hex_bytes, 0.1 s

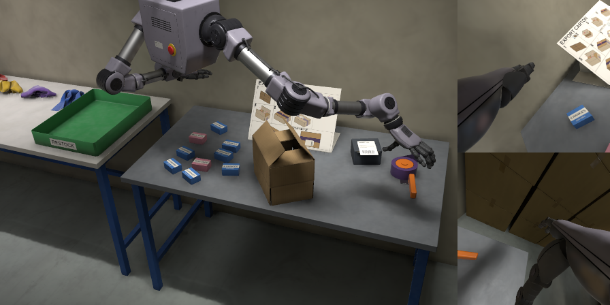R 573 997 1462, 0 100 0, 79 0 -61, 96, tips 16 -38 106, 29 132 104, 5 133 105, -19 133 102, -45 123 84. L -225 1010 2203, 23 95 20, -71 31 -63, 29, tips 56 -104 74, 30 -143 97, 5 -153 102, -20 -145 98, -44 -122 85. Base. Camera 2043, -4 54 84, 100 7 0

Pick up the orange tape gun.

800800800800800800000800800800800800800800800800800800800800800800800800800800800800B1E80080080080080080080080080080080080080080080091886889F
